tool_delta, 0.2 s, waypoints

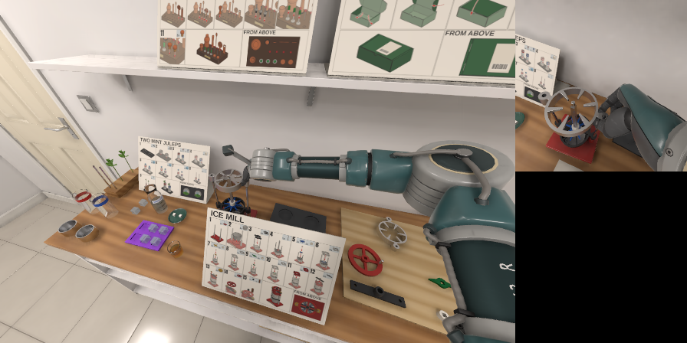R -50 436 460, -40 91 11, 24 -1 97, 0, tips 15 36 124, 16 57 125, 6 45 62, -10 43 56, -22 42 51. Base. Head 14 40. Camera 714, 0 65 76, 100 0 0

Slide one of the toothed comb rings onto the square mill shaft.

R498500503501501499500t506532484i507469483m500500500r500500500l500500500
